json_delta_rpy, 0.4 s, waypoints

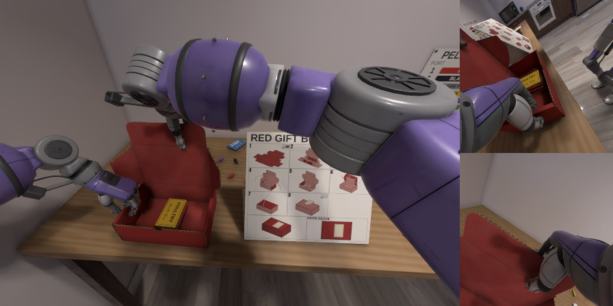R 583 172 242, 14 0 -99, 99 1 14, 30, tips 15 16 125, 15 78 125, 7 44 74, -10 41 61. L 455 330 61, -1 8 -100, -21 97 9, 2, tips 15 -34 123, 16 -59 124, 6 -43 74, -10 -41 66. Base. Head 6 34. Camera 185 9 473, 82 8 -56, 10 -100 0

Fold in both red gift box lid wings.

{"right": {"position": {"x": 2.0, "y": 0.2, "z": -14.0}, "rotation": {"roll": 0.1, "pitch": -4.9, "yaw": 0.0}, "thumb": {"thumb_x": 0.1, "thumb_y": -0.1, "thumb_z": 0.0}, "index": {"index_x": 0.0, "index_y": 0.1, "index_z": 0.0}, "middle": {"middle_x": 0.0, "middle_y": -0.7, "middle_z": 0.0}, "ring": {"ring_x": -0.1, "ring_y": -1.4, "ring_z": 7.6}}, "left": {"position": {"x": 0.0, "y": 0.0, "z": -2.0}, "rotation": {"roll": 0.0, "pitch": 0.0, "yaw": 0.8}, "grip": 0.00, "thumb": {"thumb_x": 2.5, "thumb_y": -24.2, "thumb_z": -10.3}, "index": {"index_x": 3.9, "index_y": 22.1, "index_z": -10.0}, "middle": {"middle_x": 0.1, "middle_y": -0.6, "middle_z": -3.2}, "ring": {"ring_x": 0.0, "ring_y": 0.8, "ring_z": -3.0}}, "base": {"forward": -0.1, "left": -0.1, "turn_left": 0.0}}
